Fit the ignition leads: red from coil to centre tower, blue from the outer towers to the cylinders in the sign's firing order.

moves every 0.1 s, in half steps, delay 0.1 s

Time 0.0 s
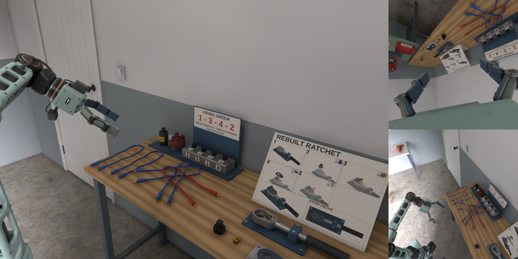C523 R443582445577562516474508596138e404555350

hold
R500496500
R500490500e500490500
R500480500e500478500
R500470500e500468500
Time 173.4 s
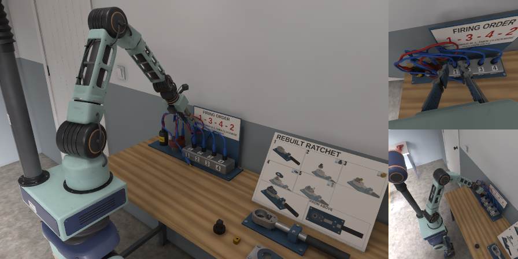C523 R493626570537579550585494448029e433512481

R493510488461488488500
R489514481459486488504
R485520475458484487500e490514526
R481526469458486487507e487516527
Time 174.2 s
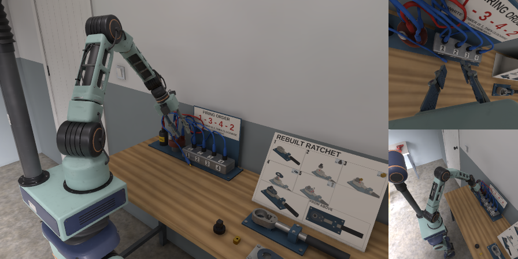C523 R486636559547588507588455484043e426518492

R480548468460486481500
R486552478463486480500
R498554490469490481500
R506552501478492485500
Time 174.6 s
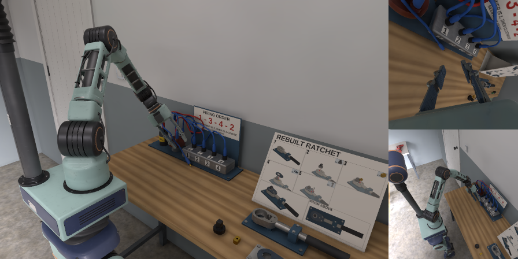C523 R482647553559580487581441509048e419527503

R513548510486494491500
R514538513494498495503
R511528510497500496503
R506516507
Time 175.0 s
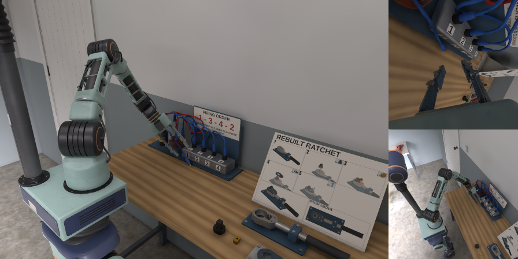C523 R485656555565574482576437517051e417539513

hold
R500500500
hold
hold
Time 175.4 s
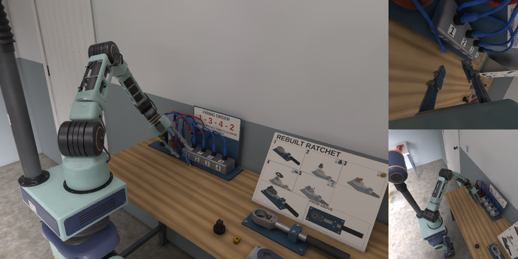C523 R485658556565574482576437517051e417541515

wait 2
R503508504501498503496
R506520507503498504489
R510534511505498504500
R514544518506496505495
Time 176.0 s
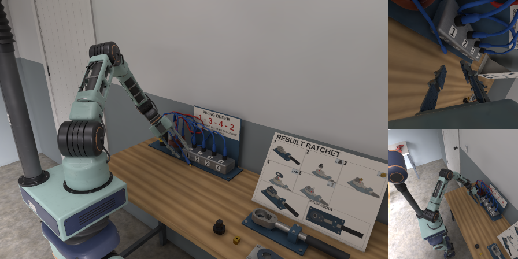C523 R486660556564575483577438517040e418542515

R516548518506494505500
R515544516505496503500
R510536516504498502500
R507528514
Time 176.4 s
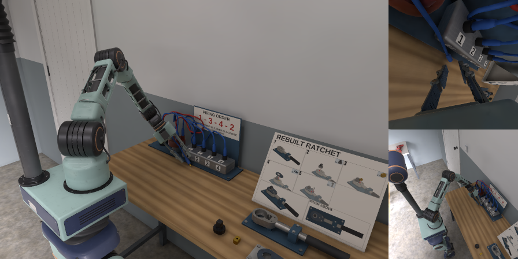C523 R489670560562577488578440517034e420548519

R506520511
R505514509
R502508505
hold
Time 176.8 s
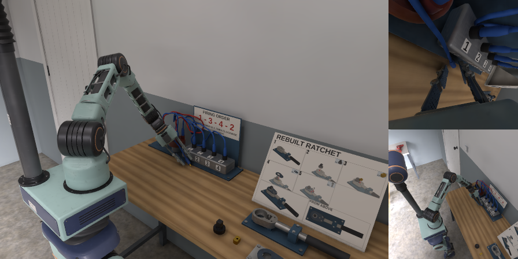C523 R490674563562577488578440517034e422553521

hold
R501502503500500500465
hold
hold
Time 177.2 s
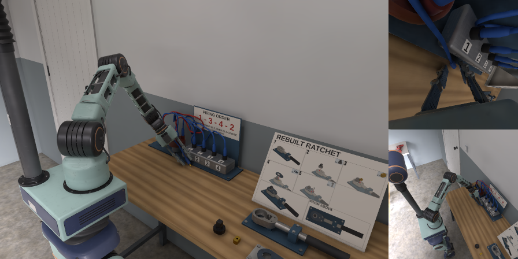C523 R490675563562578489578440517032e422553521

R501500498
hold
hold
hold
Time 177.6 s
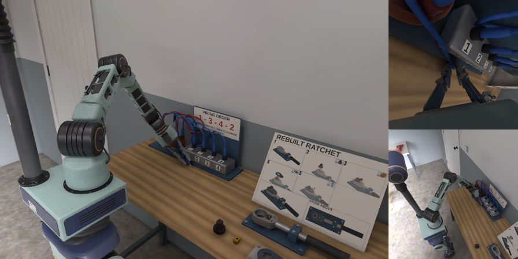C523 R490675563562578488578440517014e422553521

hold
R500494500
R500484500
R500468500
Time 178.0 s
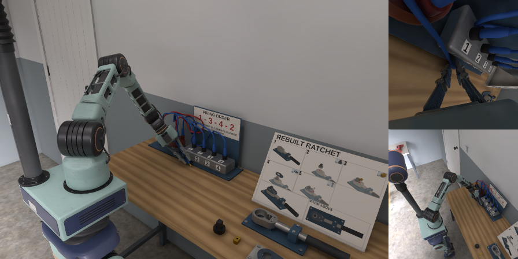C523 R490674563562577489578440517014e422553521

R497452501502500501500
R496434503506502505500
R494424504512506508500
R489422510521510512500
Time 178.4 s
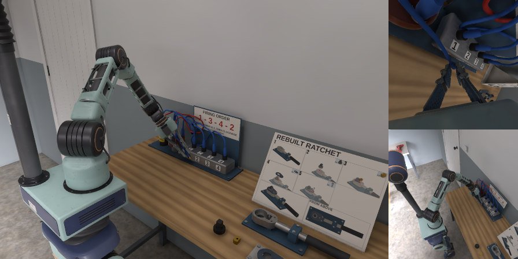C523 R490662563560579491580441514014e422545516

R481422517529514518500
R474428527534516521500
R468432540536520521500
R457436553537522520500
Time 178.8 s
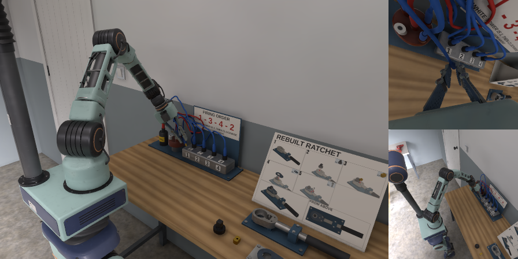C523 R485645568549587505587452492014e426529505

R455442558536522517500
R451452566537524515500
R451460567537526515500
R454470565538528513500
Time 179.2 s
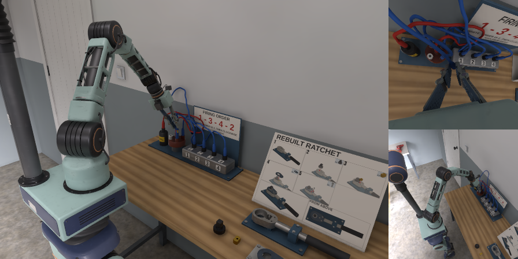C523 R475633581540589522588470464014e425522498

R462482557537528511500
R471496548537528506500
R479512534533526505500
R490528522525522503500
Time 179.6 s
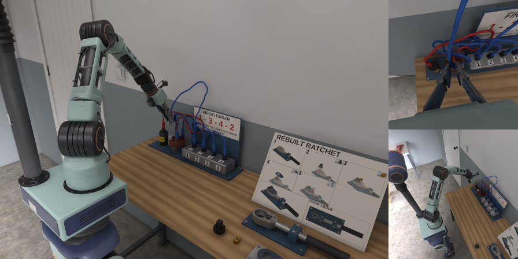C523 R467631593540584538579490440014e418522498

R498538514520516500500
R502544510513510500500
R504540506
R505530503
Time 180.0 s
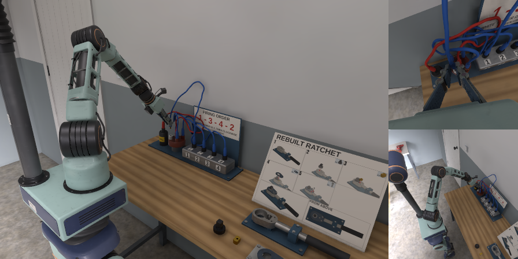C523 R466639597543579544573499431014e408528503

R504520502
hold
hold
hold
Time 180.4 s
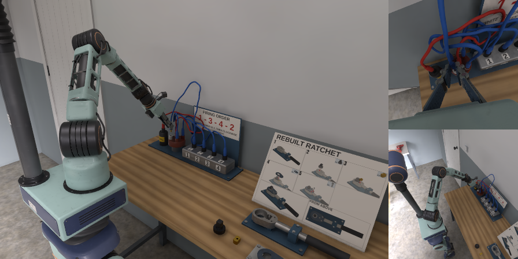C523 R467642597543579544573499431014e407531506

hold
R498506499502500501500
R499512497505500503500
R499518497505500503500
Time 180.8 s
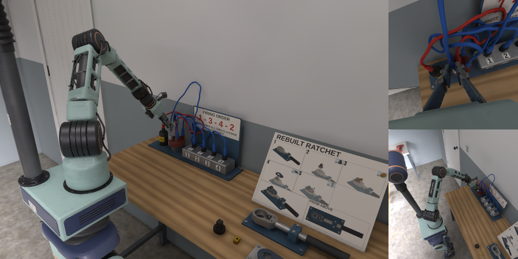C523 R467643597543579545573500431014e407531506

R497522496505500503500
R496520498
R498516499
R500516500
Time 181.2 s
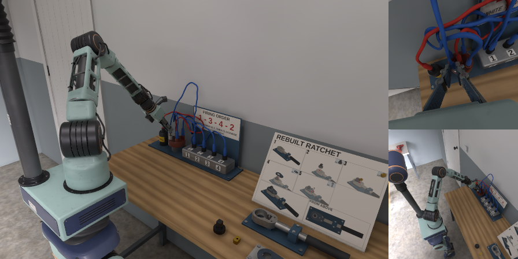C523 R466647596542578547573503431014e405533508

R502514501
R500512500
R500510500
R500510500
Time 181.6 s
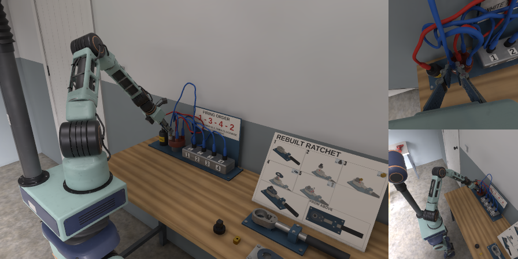C523 R466649596542577548573503431014e405535509

hold
hold
R500514500
R500518500
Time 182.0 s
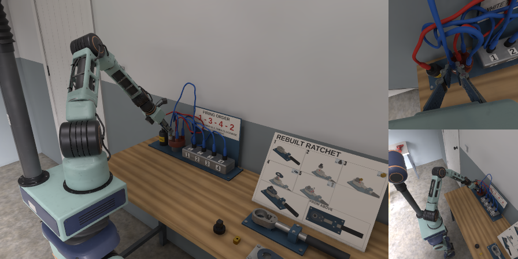C523 R466649596542577548573503431014e404535509

R498520499
R498526499
R498534499
R496538498
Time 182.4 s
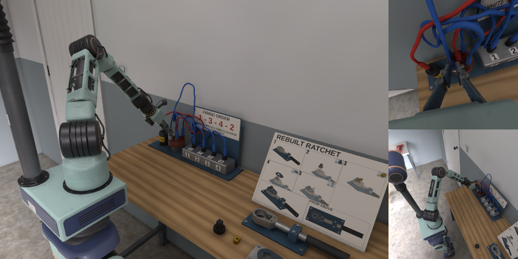C523 R467651596542576549573504431014e403537510

R497538496
R497542496
R497544496
hold
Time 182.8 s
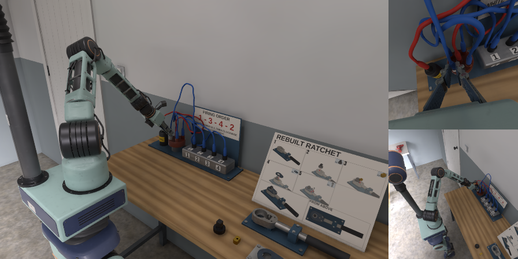C523 R466652597543575550573504431014e400539511

hold
R497538496
R496530498
R498518499
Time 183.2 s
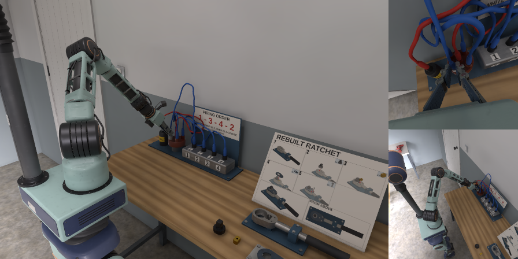C523 R466652597543575550573504431014e400539511

R498508499
R498500499
R498494499
hold
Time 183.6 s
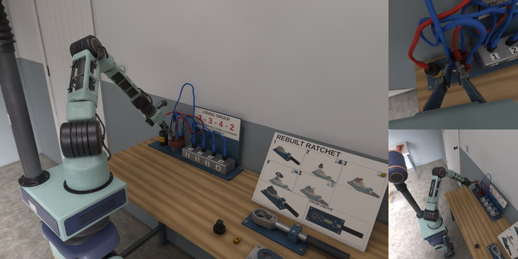C523 R466652597542577547573503431014e403537510

R498494499
hold
hold
R498498499500500500510
R498500499
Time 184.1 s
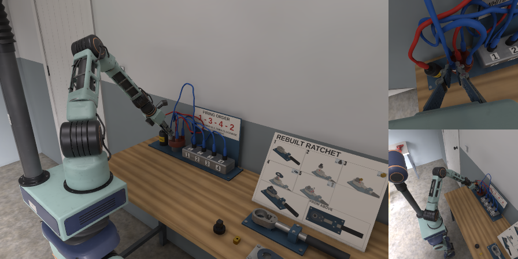C523 R467652597542578547573503431015e404536510

hold
hold
R497496496
R493486492
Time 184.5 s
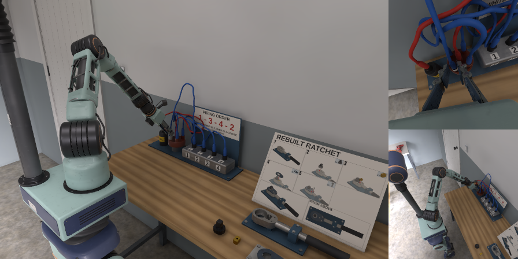C523 R466652596542578547573503431024e404536510

R489472486
R486462482
R484452482
R484444482500500500503
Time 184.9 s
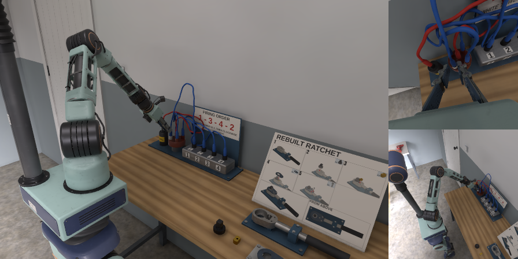C523 R464645593542578547573503431024e403532506

R485430484
R487416485500500500504
R483412479496500503500
R477412474495500506504e540442428
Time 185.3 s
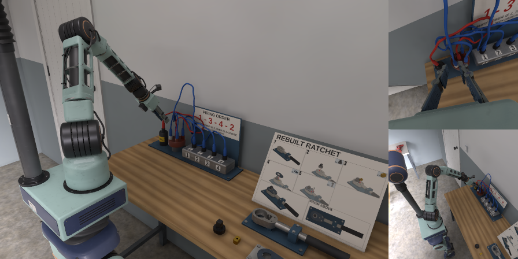C523 R460628589541578547573503431031e403521495

R469414463495498511500e546444420
R462416453492498516503e544450417
R458420449490498517500
R459430452490498517500
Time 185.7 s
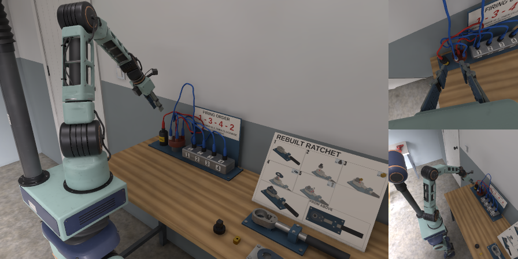C523 R453609580533583544573507432038e412509477

R466448464491498514500
R480468477494498508500
R491488491496500505500
hold
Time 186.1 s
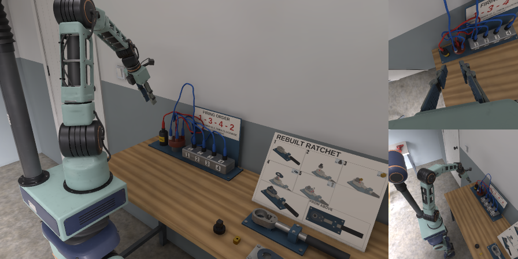C523 R447599573525588540574510433038e415504466

R499500502
hold
R500500500
hold
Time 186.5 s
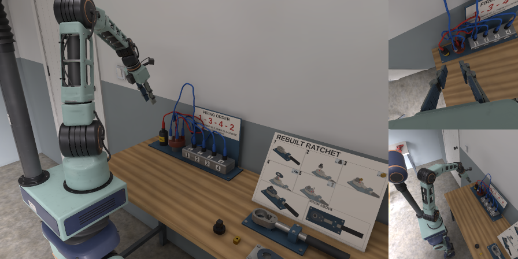C523 R446599573525588540573510433038e415504466

hold
hold
hold
hold
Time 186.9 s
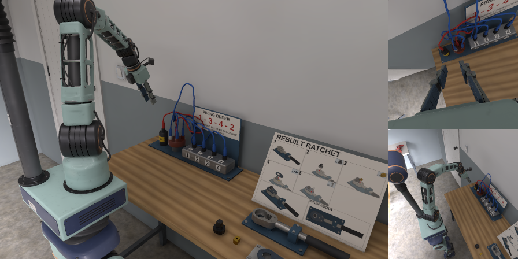C523 R447599573525588540573510432038e415504466

hold
hold
hold
hold
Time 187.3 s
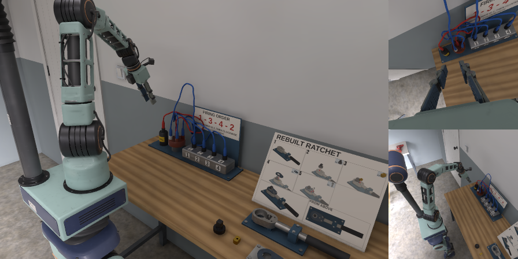C523 R447599573525588540573510432038e415504466

done
